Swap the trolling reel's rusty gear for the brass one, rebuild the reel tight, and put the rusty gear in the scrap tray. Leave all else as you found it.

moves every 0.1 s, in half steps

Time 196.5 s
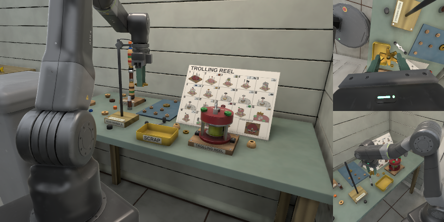C519 R473554481500600500514500599047e449454402

R453588520500524500500
R466596514500522500500
R478600507500520500500
R491602504503518501500
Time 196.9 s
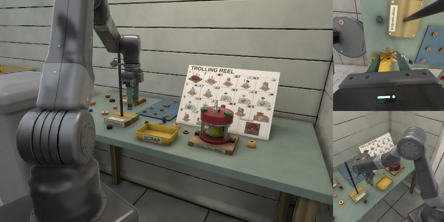C519 R465574485500600499530501595047e447460414

R496602501503518501500
R500596500500516500500
R500586500500514500500
R500568500
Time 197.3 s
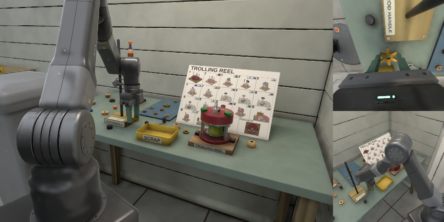C519 R464595485500600500542500591047e447468426

R501550497500504500500
R501534497
R501520497500500500517
R499510498
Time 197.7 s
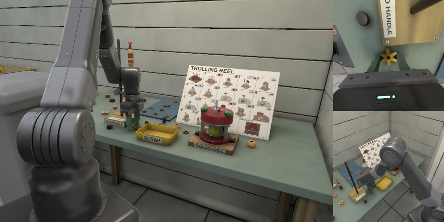C519 R464603485500600500543500590047e447472431

hold
hold
R502500499
hold
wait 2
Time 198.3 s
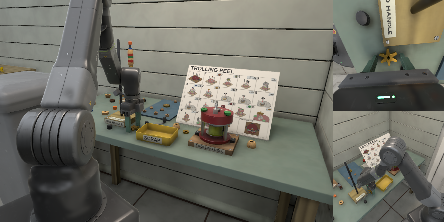C519 R464603485500600500543500590064e447472431

R499490498
R499478498500502500468
R500472500500510500500
R502470499500524500500
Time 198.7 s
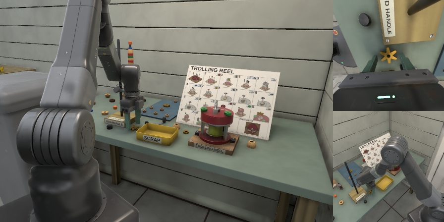C519 R464599485500600500546500589064e447470428

R505458497502550499500
R508444494502574499500
R516436492500592500500
R524434489501604502500
